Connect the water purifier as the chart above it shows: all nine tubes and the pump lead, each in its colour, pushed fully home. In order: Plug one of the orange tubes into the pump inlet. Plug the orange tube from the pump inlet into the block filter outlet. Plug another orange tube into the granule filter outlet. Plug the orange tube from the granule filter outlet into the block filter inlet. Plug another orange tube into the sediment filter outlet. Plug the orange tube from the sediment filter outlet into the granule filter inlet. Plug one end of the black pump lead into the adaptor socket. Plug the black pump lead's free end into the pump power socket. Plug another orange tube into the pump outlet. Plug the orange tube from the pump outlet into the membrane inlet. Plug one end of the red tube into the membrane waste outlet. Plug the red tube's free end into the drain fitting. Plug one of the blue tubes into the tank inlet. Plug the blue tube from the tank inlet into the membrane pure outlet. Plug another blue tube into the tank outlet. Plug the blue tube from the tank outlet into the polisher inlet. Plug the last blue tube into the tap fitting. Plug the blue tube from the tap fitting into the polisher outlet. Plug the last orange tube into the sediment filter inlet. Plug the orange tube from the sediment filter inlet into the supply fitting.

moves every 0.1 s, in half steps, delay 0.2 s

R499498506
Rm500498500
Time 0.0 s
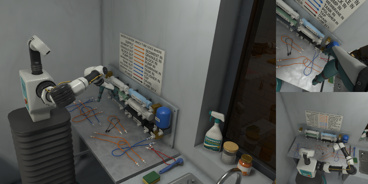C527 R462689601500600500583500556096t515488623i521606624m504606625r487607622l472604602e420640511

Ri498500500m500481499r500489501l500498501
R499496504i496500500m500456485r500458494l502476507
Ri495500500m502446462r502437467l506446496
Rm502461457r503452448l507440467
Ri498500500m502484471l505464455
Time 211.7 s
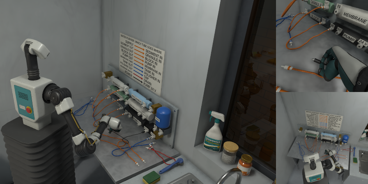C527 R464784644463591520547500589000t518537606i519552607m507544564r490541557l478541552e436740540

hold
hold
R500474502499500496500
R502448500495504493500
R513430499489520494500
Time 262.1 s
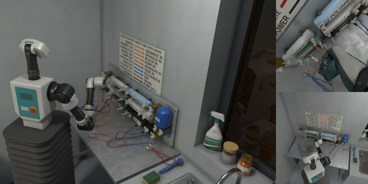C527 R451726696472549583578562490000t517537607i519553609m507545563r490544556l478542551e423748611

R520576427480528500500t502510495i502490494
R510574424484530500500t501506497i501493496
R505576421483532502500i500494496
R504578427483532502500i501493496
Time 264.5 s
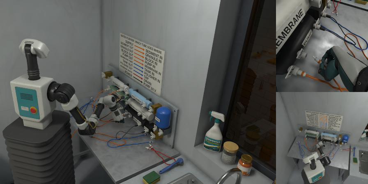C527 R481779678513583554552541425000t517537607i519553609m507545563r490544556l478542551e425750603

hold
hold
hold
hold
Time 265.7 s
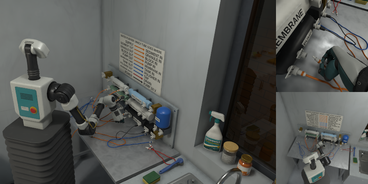C527 R481779678513583554552541425000t517537607i519553609m507545563r490544556l478542551e425750603

hold
hold
hold
hold
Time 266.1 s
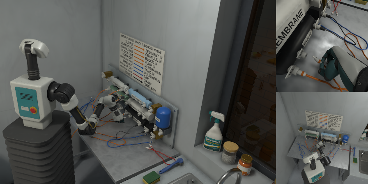C527 R481779678513583554552541425000t517537607i519553609m507545563r490544556l478542551e425750603

hold
hold
hold
hold
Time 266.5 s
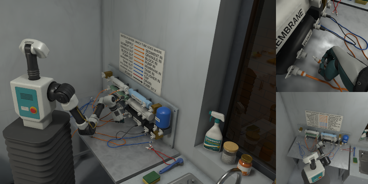C527 R481779678513583554552541425000t517537606i519553609m507545563r490544556l478542551e425750603

hold
hold
hold
hold
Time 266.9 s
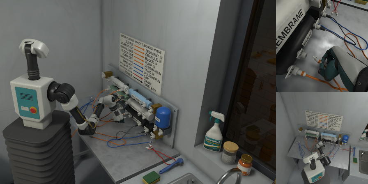C527 R481779678513583554552541425000t517537607i519553609m507545563r490544556l478542551e425750603

hold
hold
hold
hold
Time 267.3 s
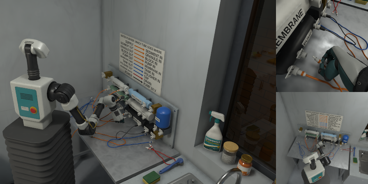C527 R481779678513583554552541425000t517537606i519553609m507545563r490544556l478542551e425750603

hold
hold
hold
hold
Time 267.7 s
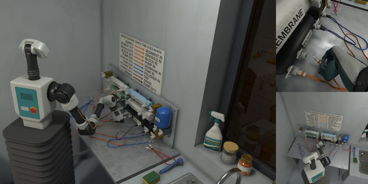C527 R481779678513583554552541425000t517537606i519553609m507545563r490544556l478542551e425750603

hold
hold
hold
hold
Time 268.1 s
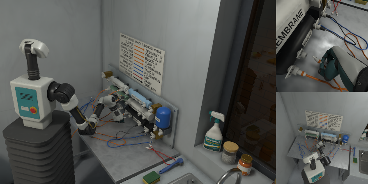C527 R481779678513583554552541425000t517537606i519553609m507545563r490544556l478542551e425750603

hold
hold
hold
hold
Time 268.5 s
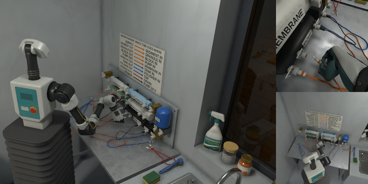C527 R481779678513583554552541425000t517537606i519553609m507545563r490544556l478542551e425750603

hold
hold
hold
hold
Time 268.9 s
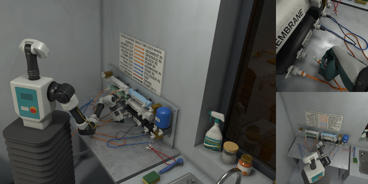C527 R481779678513583554552541425000t517537606i519553609m507545563r490544556l478542551e425750603

hold
hold
hold
hold
